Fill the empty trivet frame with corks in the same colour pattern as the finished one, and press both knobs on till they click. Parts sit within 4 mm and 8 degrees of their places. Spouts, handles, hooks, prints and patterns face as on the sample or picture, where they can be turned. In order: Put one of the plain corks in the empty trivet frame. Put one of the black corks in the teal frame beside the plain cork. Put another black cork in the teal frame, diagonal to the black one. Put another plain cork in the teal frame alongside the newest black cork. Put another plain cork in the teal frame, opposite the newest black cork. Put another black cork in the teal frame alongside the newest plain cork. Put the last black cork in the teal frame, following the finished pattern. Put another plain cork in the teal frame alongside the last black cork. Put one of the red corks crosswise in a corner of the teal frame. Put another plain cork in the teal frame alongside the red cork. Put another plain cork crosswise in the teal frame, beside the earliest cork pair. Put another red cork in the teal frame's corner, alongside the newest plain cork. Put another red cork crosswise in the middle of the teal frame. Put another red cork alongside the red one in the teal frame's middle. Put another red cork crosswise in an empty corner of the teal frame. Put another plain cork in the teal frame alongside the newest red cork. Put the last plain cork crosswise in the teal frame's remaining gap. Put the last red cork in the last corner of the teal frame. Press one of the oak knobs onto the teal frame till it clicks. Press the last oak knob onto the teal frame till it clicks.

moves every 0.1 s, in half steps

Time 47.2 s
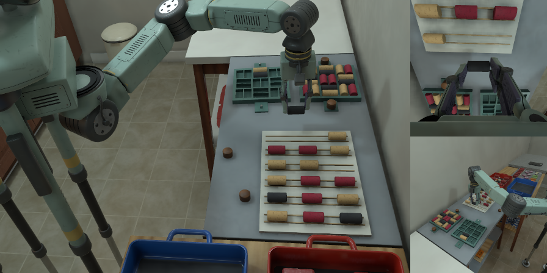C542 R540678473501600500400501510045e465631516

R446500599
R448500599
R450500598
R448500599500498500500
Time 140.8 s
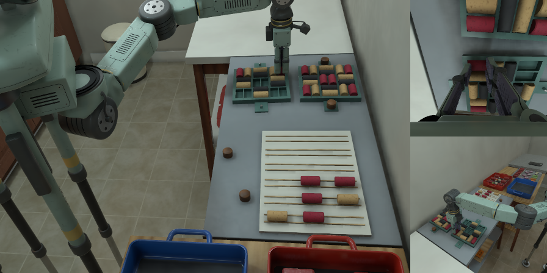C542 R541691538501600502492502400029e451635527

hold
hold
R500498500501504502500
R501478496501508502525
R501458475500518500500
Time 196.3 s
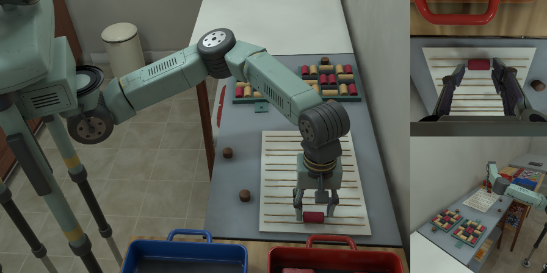C542 R539690391500600501401500513054e494634469

R500510500
hold
hold
R500500500500500500487
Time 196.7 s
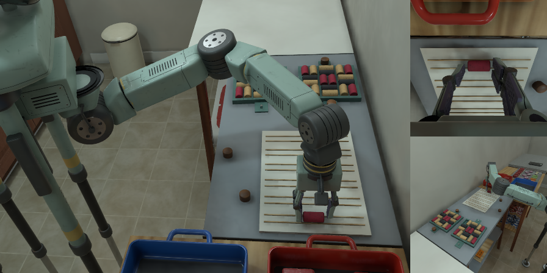C542 R540691391500600501401500513054e495634469

hold
hold
hold
R500498500
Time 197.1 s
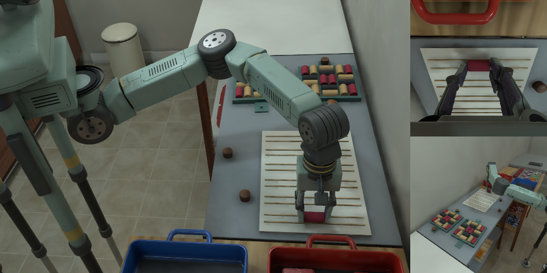C542 R540691391500600501401500513045e495634469

R500484500500496500500
R499468502500492500495
R499448517500482500500
R499440540500474500500
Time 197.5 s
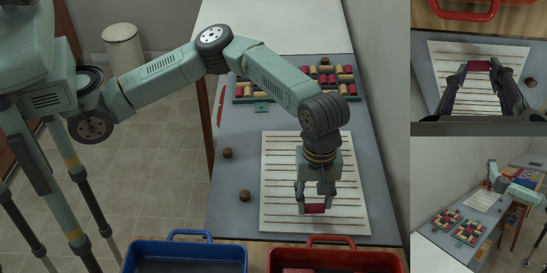C542 R539683393500600501400500503045e493631469

R500452573500466500500
R499472596500462500500
R501488610500460500500
R500498615500460500500
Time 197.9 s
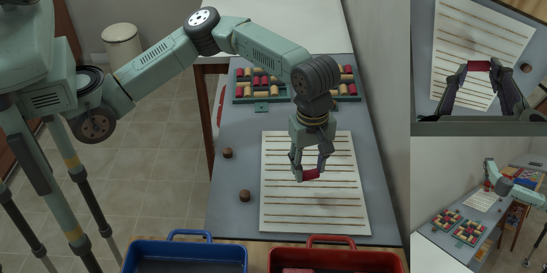C542 R539678413501600500403501476045e487626484

R501500616500458500500
R500500615501458502500
R500500613501460502500
R500500613501460502500
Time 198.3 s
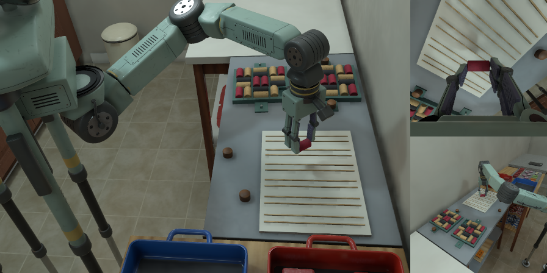C542 R539678438501600500415501448045e477625500

R500500613500460500500
R500500613500460500500
R500500613502462499500
R500500615502460499500
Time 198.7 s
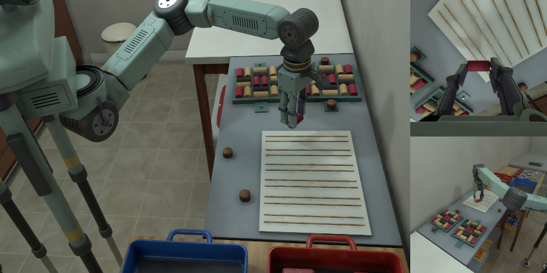C542 R539678462501600500433501426045e466625512

R500500613500460500500
R500500615500460500500
R500500613500460500500
R500500613501460502500
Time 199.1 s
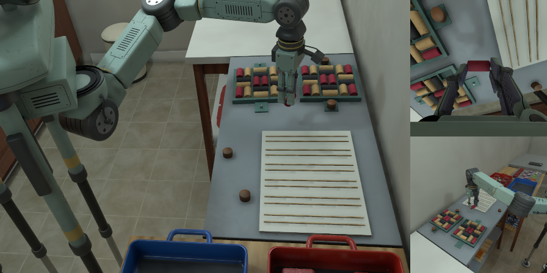C542 R539678486501600500458500409045e456625519

R500500615501460502500
R499504611502460499500
R499514596502464499500
R500522573502472499500
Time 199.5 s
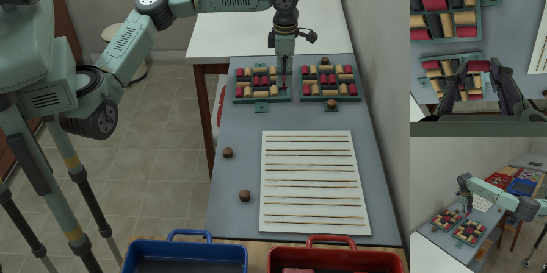C542 R539679505500600500481500402045e451626524

R501530546502480499500
R501528518502488499500
R501520502500494500500
R499510498
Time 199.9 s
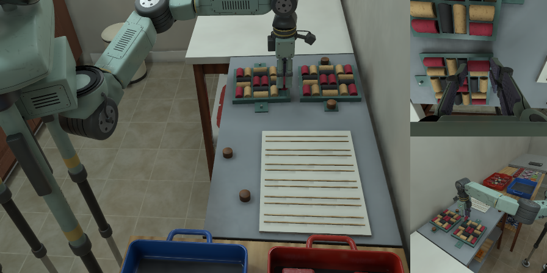C542 R539685511500600500492500400045e450628525

R500504500
hold
hold
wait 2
R498508499
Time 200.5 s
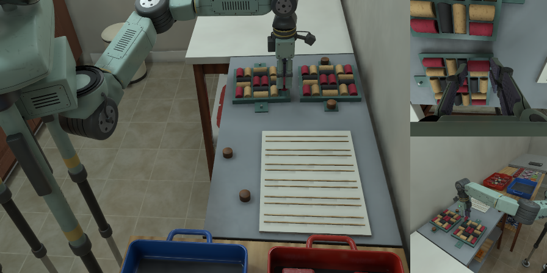C542 R539685511500600500492500400045e450629525

R495516497
R496522499
R498522501
R500518500
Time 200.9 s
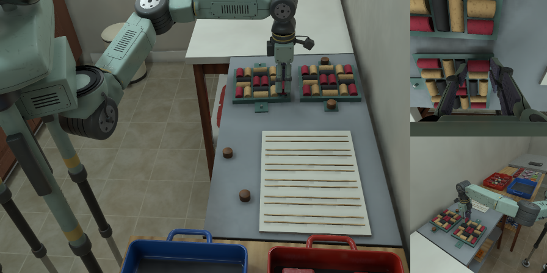C542 R538689511500600500492500400045e449630526

R500514500500500500510
R500508500500500500507
hold
hold
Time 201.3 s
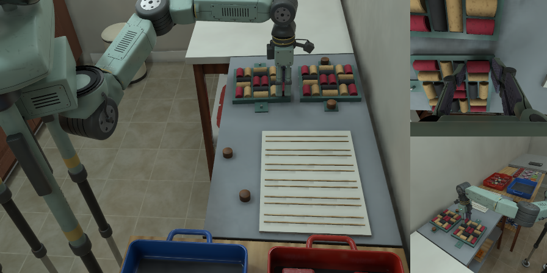C542 R538691511500600500492500400052e449631526

R500496500
R500486500
R502476499500500500477
R502480499
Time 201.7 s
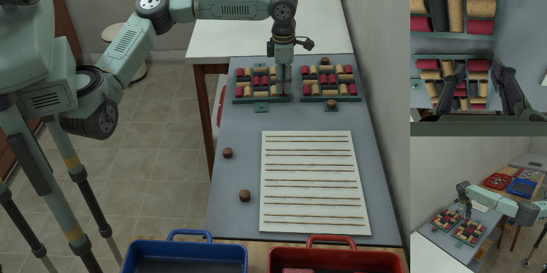C542 R539688511500600500492500400049e449630526

hold
R500500500502500499500
R500504500504500499500
R500506500504500499500
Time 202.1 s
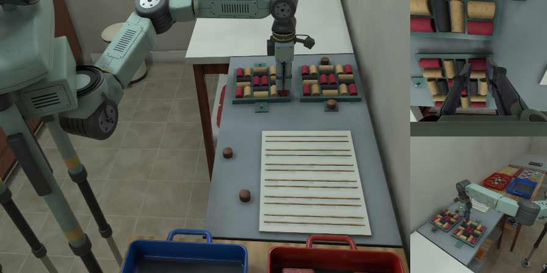C542 R539687511501600501492501400029e449629526

R500508500
R500514500
R500518500
R500524500
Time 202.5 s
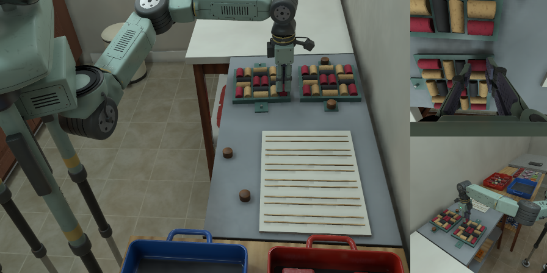C542 R539689511501600503492503400029e449630526

R500526500
R500522500
hold
hold
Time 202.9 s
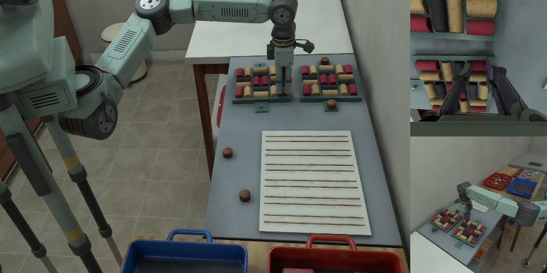C542 R539691511501600503492503400029e449630526

R500498500501504502500
R499480496501508502509
R492460479500516500500
R483450455500524500500
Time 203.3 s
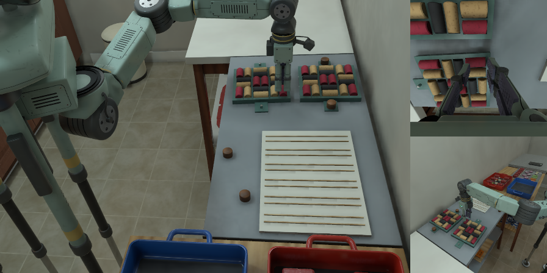C542 R538685508501600503484503401037e449629525

R473462429500532500500
R467484408498536501500
R463496401498538501500
R463498396498540501500
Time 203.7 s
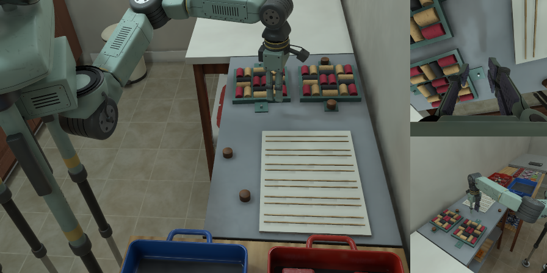C542 R530682489501600502458503409038e447625525

R463500394498540501500
R463502394499540502500
R462502399499538502500e526508490
R461500395499538502500e540532493
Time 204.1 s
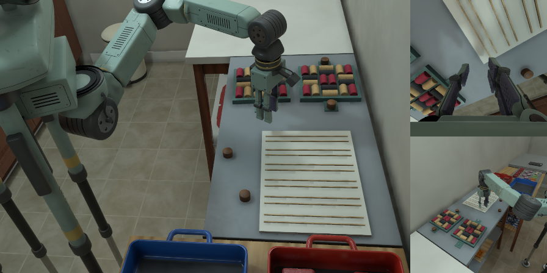C542 R522682467501600502434502425038e450624523

R461502395498538501500e544532487
R463502396498538501500e543514477
R464500398500538500500e545500468
R461500397501540502500
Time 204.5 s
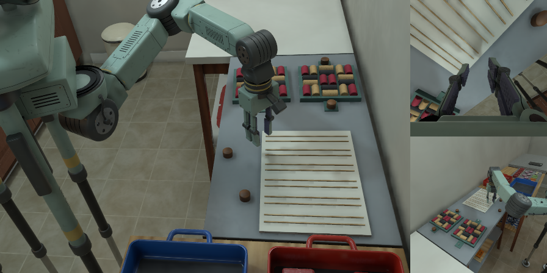C542 R516682448502600501418502443038e460628519

R461502397499540502500
R461502397499540502500
R464500398498538501500
R464502398498538501500
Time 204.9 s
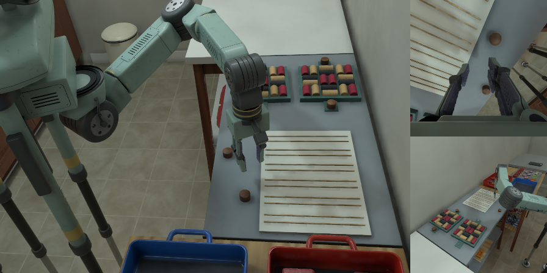C542 R506682423501600501404501473038e471627508

R468510413498532501500
R475516435498526501500
R484522461500518500500
R493522483500510500500
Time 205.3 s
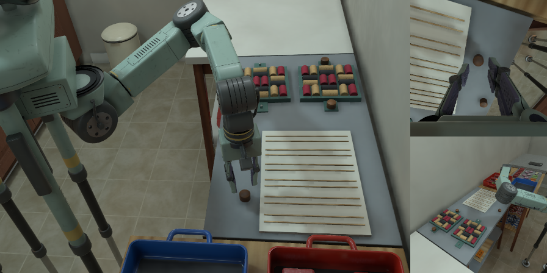C542 R502686411501600501401501489038e479628498

R499518496
R502510499498502501500
hold
hold
hold
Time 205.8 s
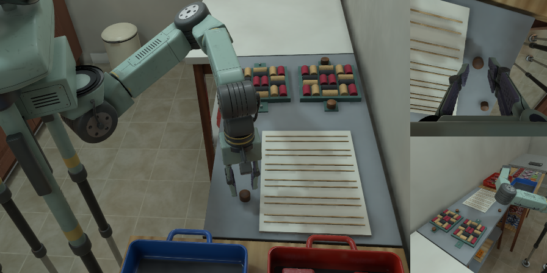C542 R502688411501600500400501491038e480629498

R501510502
R502522501
R503528503
R501526502
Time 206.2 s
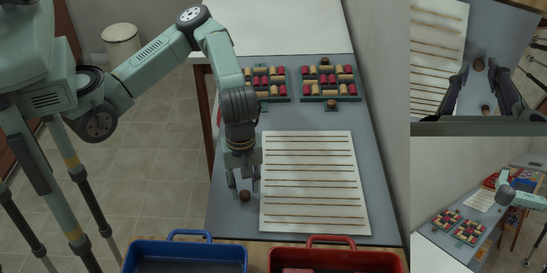C542 R502692411501600500400501491038e480631499

R500522500
R500516500
R500508500
hold
